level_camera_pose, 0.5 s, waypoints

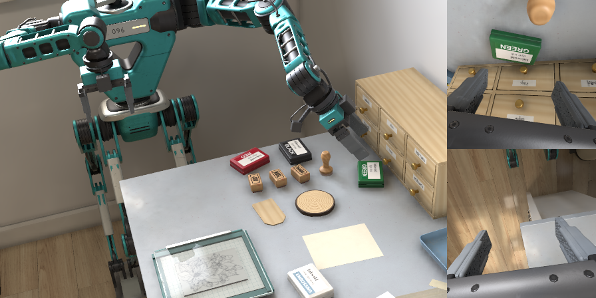R -360 796 1434, 0 100 0, 97 0 26, 94. L 235 868 1318, 61 79 -10, 15 1 99, 94. Camera 957, -5 54 84, 100 10 0
R410699609500600500597500526094 L559717579561579490515501599094

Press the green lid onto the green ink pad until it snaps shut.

R410699608 L553707588560579491515500599094
